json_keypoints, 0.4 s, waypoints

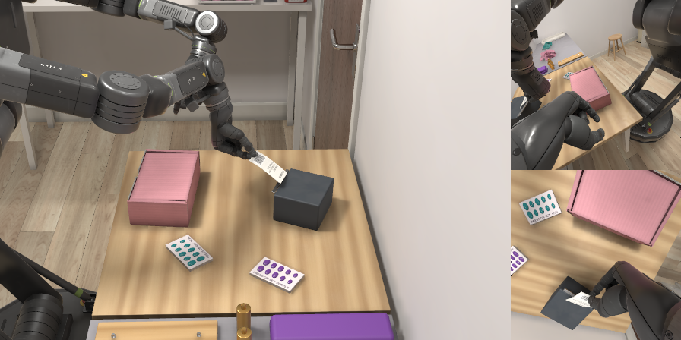R 574 -7 129, 80 -34 -50, -46 19 -87, 0, tips 15 38 124, 17 48 125, 6 45 63, -10 42 56, -22 42 51. L 392 222 134, -34 5 -94, 10 100 2, 5, tips 14 -33 124, 16 -62 126, 6 -44 74, -10 -40 66, -21 -39 59. Base. Camera 533 -1338 1000, 3 82 -57, 100 -4 1
{"right": {"points": [478.0, 34.0, 188.9, 578.2, -8.8, 137.7, 569.0, -4.9, 120.4], "thumb": [14.9, 38.4, 123.6], "index": [17.1, 48.2, 124.7], "middle": [6.4, 45.1, 62.5], "ring": [-9.6, 41.7, 56.5], "little": [-22.0, 42.0, 51.1]}, "left": {"points": [432.8, 215.9, 247.1, 393.4, 234.6, 134.6, 391.0, 209.6, 134.1], "thumb": [14.4, -32.5, 124.1], "index": [15.9, -61.5, 125.7], "middle": [6.3, -43.8, 74.0], "ring": [-9.8, -40.3, 66.0], "little": [-21.4, -39.1, 59.4]}, "base": [0.0, 0.0, 0.000]}

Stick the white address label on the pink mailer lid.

{"right": {"points": [378.3, 24.4, 198.2, 483.2, -4.0, 146.3, 473.8, -0.3, 129.1], "thumb": [17.2, 53.1, 118.0], "index": [20.3, 32.8, 117.8], "middle": [6.4, 45.2, 62.4], "ring": [-10.6, 42.6, 55.5], "little": [-21.5, 41.4, 51.3]}, "left": {"points": [434.1, 175.4, 244.4, 394.7, 194.1, 131.9, 392.3, 169.1, 131.4], "thumb": [13.9, -31.8, 124.1], "index": [16.2, -61.6, 125.6], "middle": [6.3, -43.7, 73.6], "ring": [-9.8, -40.4, 65.8], "little": [-21.2, -39.1, 59.4]}}
